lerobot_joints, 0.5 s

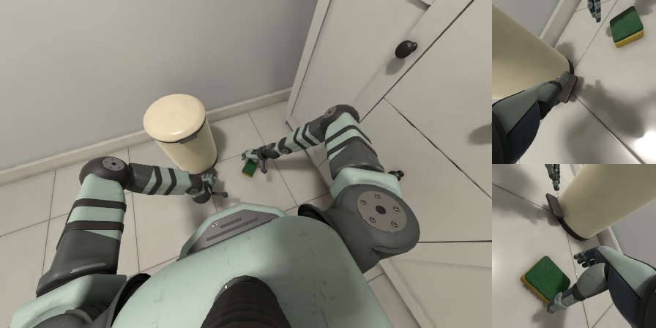R joints 77 38 38 85 -8 9 -88, 474 -197 87, 1 0 -100, 76 65 1, 81, tips 13 -10 103, 18 89 104, 3 90 105, -11 90 102. L joints 81 5 41 97 35 44 -13, 398 44 97, -13 3 -99, -98 16 13, 22, tips 46 -87 63, 22 -118 85, 3 -126 90, -15 -121 82. Torso joints 161. Camera 111 -24 873, 41 -16 -90, -37 -93 0
{"right_j1.pos": 77.1, "right_j2.pos": 38.3, "right_j3.pos": 38.0, "right_j4.pos": 84.8, "right_j5.pos": -8.1, "right_j6.pos": 9.3, "right_j7.pos": -87.6, "right_grip.pos": 100, "right_thumb_x.pos": 12.5, "right_thumb_y.pos": -10.4, "right_thumb_z.pos": 103.3, "right_index_x.pos": 17.8, "right_index_y.pos": 89.0, "right_index_z.pos": 104.3, "right_middle_x.pos": 3.3, "right_middle_y.pos": 89.6, "right_middle_z.pos": 105.3, "right_ring_x.pos": -10.6, "right_ring_y.pos": 89.9, "right_ring_z.pos": 102.2, "left_j1.pos": 80.8, "left_j2.pos": 5.1, "left_j3.pos": 40.7, "left_j4.pos": 97.2, "left_j5.pos": 34.6, "left_j6.pos": 43.7, "left_j7.pos": -13.1, "left_grip.pos": 27, "left_thumb_x.pos": 46.4, "left_thumb_y.pos": -87.2, "left_thumb_z.pos": 62.9, "left_index_x.pos": 22.0, "left_index_y.pos": -117.8, "left_index_z.pos": 84.9, "left_middle_x.pos": 3.2, "left_middle_y.pos": -125.7, "left_middle_z.pos": 89.6, "left_ring_x.pos": -15.0, "left_ring_y.pos": -121.4, "left_ring_z.pos": 81.9, "t1.pos": 160.7}

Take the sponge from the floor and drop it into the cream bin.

{"right_j1.pos": 68.9, "right_j2.pos": 32.8, "right_j3.pos": 38.1, "right_j4.pos": 73.5, "right_j5.pos": -12.1, "right_j6.pos": 6.6, "right_j7.pos": -87.2, "right_grip.pos": 100, "right_thumb_x.pos": 12.5, "right_thumb_y.pos": -10.3, "right_thumb_z.pos": 103.3, "right_index_x.pos": 17.8, "right_index_y.pos": 89.0, "right_index_z.pos": 104.3, "right_middle_x.pos": 3.3, "right_middle_y.pos": 89.6, "right_middle_z.pos": 105.3, "right_ring_x.pos": -10.6, "right_ring_y.pos": 89.9, "right_ring_z.pos": 102.2, "left_j1.pos": 80.9, "left_j2.pos": 5.1, "left_j3.pos": 40.8, "left_j4.pos": 97.2, "left_j5.pos": 34.7, "left_j6.pos": 43.6, "left_j7.pos": -13.0, "left_grip.pos": 27, "left_thumb_x.pos": 46.2, "left_thumb_y.pos": -87.3, "left_thumb_z.pos": 62.9, "left_index_x.pos": 22.4, "left_index_y.pos": -120.5, "left_index_z.pos": 81.2, "left_middle_x.pos": 3.2, "left_middle_y.pos": -128.4, "left_middle_z.pos": 85.9, "left_ring_x.pos": -15.1, "left_ring_y.pos": -121.5, "left_ring_z.pos": 81.9, "t1.pos": 160.7}
